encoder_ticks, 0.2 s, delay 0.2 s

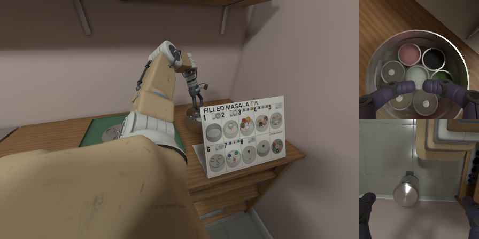R joints 116 34 -90 138 -84 23 105, 274 -212 125, 0 0 -100, 0 100 0, 126, tips 0 -74 146, 0 74 147. L joints -29 119 -16 54 -31 67 142, 340 671 125, 29 -29 -91, -70 -72 1, 9, tips 0 13 129, 0 -12 130. Torso joints 475. Base. Head 75 35. Camera 46 87 501, 22 78 -58, 96 -27 0
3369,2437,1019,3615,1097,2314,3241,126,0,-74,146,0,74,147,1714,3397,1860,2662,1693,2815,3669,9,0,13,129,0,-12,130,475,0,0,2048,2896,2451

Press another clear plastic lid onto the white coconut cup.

3369,2437,1019,3615,1097,2314,3241,126,0,-74,146,0,74,147,1699,3396,1879,2652,1697,2808,3684,0,0,11,128,0,-9,128,475,0,0,2048,2895,2452
